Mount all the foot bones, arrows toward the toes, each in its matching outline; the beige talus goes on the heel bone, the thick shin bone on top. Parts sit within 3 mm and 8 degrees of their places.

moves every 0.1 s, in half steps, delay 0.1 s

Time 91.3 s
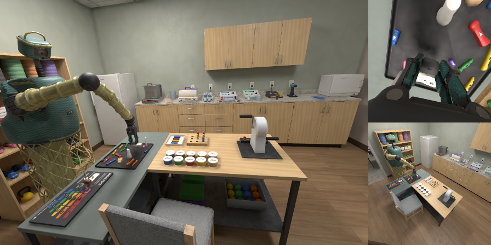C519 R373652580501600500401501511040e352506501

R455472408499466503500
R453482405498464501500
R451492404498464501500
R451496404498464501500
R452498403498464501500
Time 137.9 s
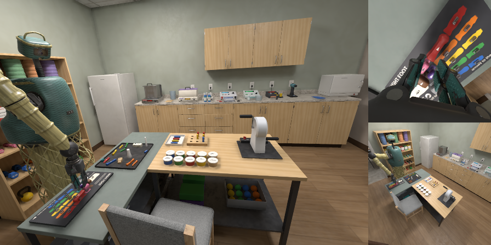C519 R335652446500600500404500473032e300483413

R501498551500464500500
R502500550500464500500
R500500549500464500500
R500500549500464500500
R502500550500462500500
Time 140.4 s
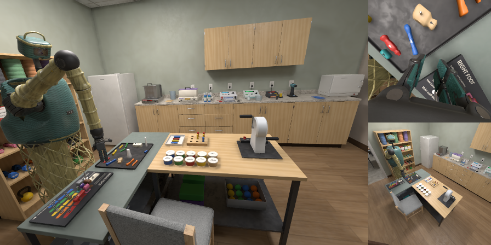C519 R337652514500600500549500413032e339477486

R500504549500464500500
R501508551500462500500
R501514548500464500500e506510566
R500522545500468500500e509522549
R501528538500472500500e513528536
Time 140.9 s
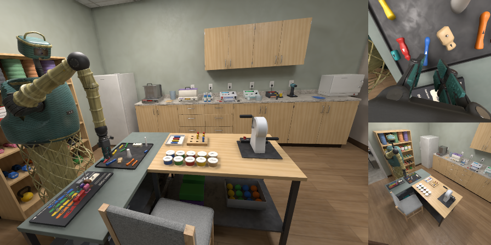C519 R337654528500600500576500435032e341477507

R501530524500480500500e515532517
R500530513502488499500e516532501
R501522506e512524492
R501512502e506516490
R500504500500500500500e503506492
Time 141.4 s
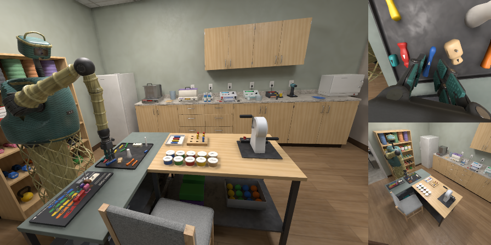C519 R338662532500600500584500446032e345485513

Re502502495
hold
hold
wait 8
R500502500
hold
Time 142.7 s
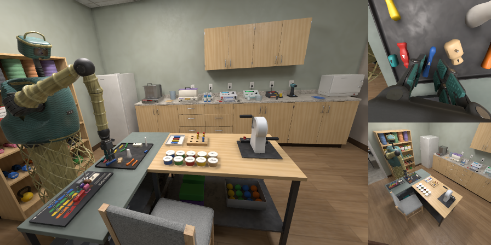C519 R338662532500600500584500446032e345486512

hold
hold
R499514503
R499530503
R501538502e516542483
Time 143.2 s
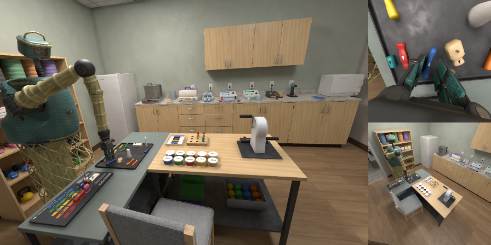C519 R337664533500600500584500446032e346488511

R503534501e515540481
R498524501e511530486
R498514501e506518490
Re503510496
hold
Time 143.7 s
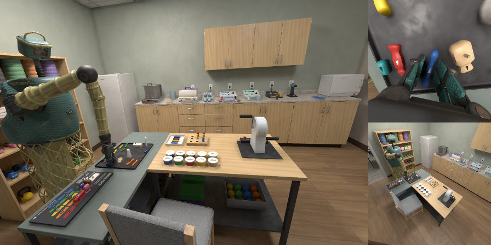C519 R337672533500600500584500446032e349497508

R500500500
R500500500500500500468
hold
hold
hold
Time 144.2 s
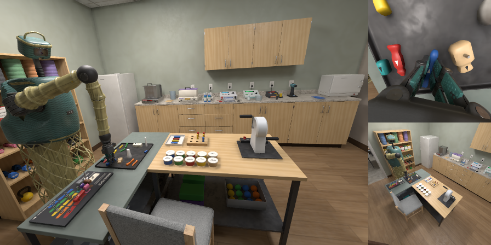C519 R338672533500600500584500446014e349497508

R500498500
R500488500
R500478500
R498470501
R498466501
R500472500e486468513
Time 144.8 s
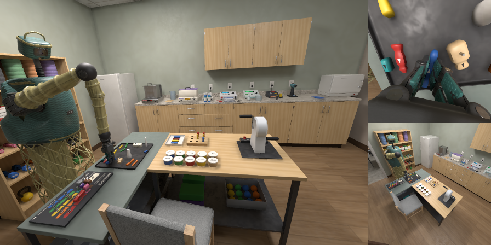C519 R337667533500600500584500446013e348492510

R500482500e491480509
R500490500e495490504
Re499496503
hold
hold
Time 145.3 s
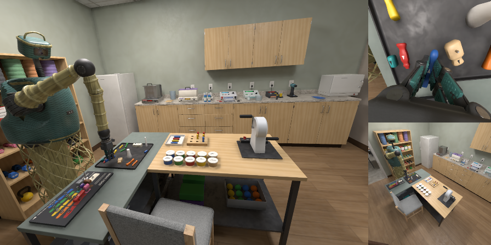C519 R338663533500600500584500446013e345487511

R499484498500502500500
R497466495500504500500
R494454487500512500500
R491452478500522500500
R489460468500530500500e481462456
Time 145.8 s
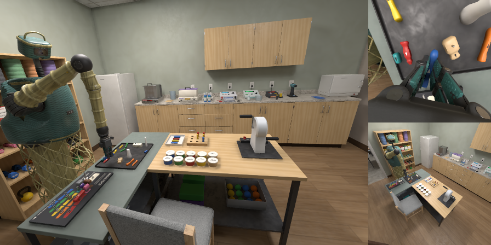C519 R337655531501600500580500440013e342480511

R486472462501534502500e487478437
R484482459501536502500e493490426
R485490461500536500500e495500418
R483496461498536501500e495508413
R485498461498536501500e494512411
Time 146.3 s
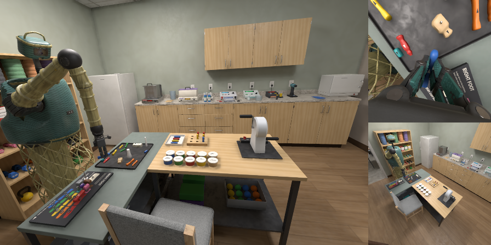C519 R332649520500600500556500417013e339475493

R485498461500536500500e491514413
R485500461500536500500
R485500461500536500500
R485500461500538500500
R483500461500536500500
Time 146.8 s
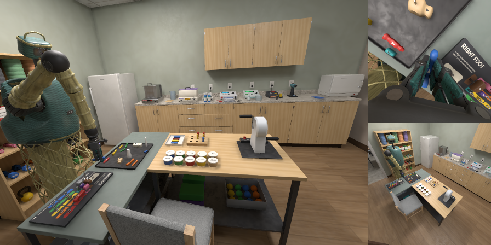C519 R328649509500600500524500403013e336478469

R483500461500536500500e475520417
R485500461500536500500e470520417
R485500461500536500500
R485500461498536501500
R486498462498536501500
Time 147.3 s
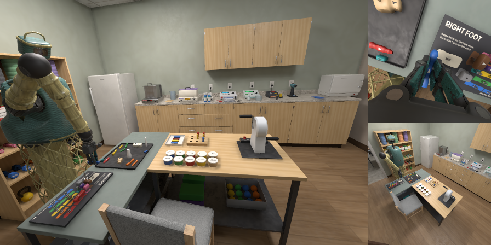C519 R324649498500600500489500401013e328483446

R485498461500538500500
R483500461500536500500e456520424
R484500459499536498500e454524429
R485500461499536498500e456516437
R486500462500536500500e456514442
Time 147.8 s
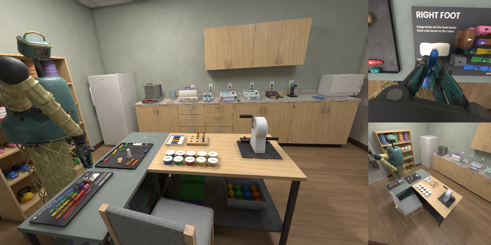C519 R320649487500600500455500411013e317488427

R484500463500536500500e452514443
R483500461500536500500e449516445
R483500461500536500500e447516446
R485498461498536501500e449512451
R485498461498536501500
